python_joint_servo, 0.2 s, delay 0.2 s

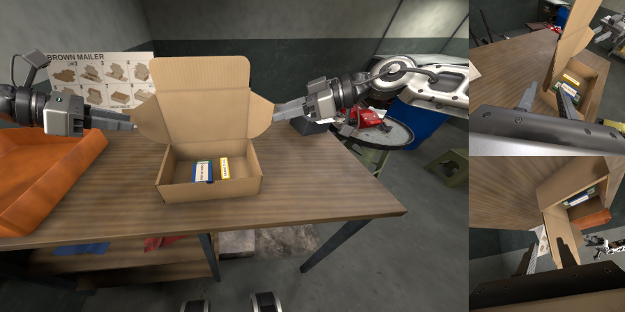R joints 106 68 -102 108 -49 37 -39, 493 -160 185, 40 78 -49, -89 46 1, 38. L joints 109 78 -105 108 -46 42 -45, 481 225 184, 45 -75 -49, -86 -52 1, 39. Torso joints 295. Base. Head -5 42. Camera 123 -7 375, 74 -7 -67, -9 -100 0
right.servo_j([1.848, 1.185, -1.778, 1.891, -0.863, 0.648, -0.689])
right.gripper.move(0.038)
left.servo_j([1.907, 1.356, -1.825, 1.892, -0.806, 0.739, -0.789])
left.gripper.move(0.039)
torso.move(0.295)
base.move(0.000, 0.000, 0.000)
head.move(-0.088, 0.732)

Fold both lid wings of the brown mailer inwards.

right.servo_j([1.615, 0.991, -1.582, 1.381, -0.458, 1.115, -1.319])
right.gripper.move(0.092)
left.servo_j([1.665, 1.131, -1.650, 1.370, -0.412, 1.194, -1.375])
left.gripper.move(0.092)
head.move(-0.087, 0.731)
